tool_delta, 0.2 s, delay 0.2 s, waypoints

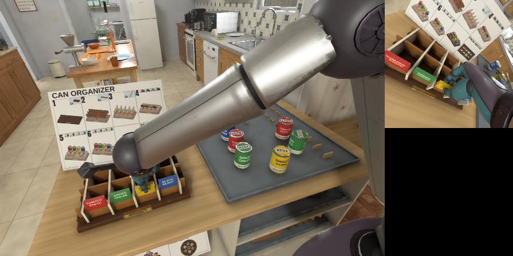R -161 443 362, 1 100 -3, -26 3 96, 8, tips 15 34 125, 25 55 127, 6 57 126, -10 43 55, -22 42 51. Base. Camera 528, -3 57 82, 100 5 0

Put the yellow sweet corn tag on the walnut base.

R499500501500499501520t500492500i499514500m500510500r500498506l501497503 B499501500
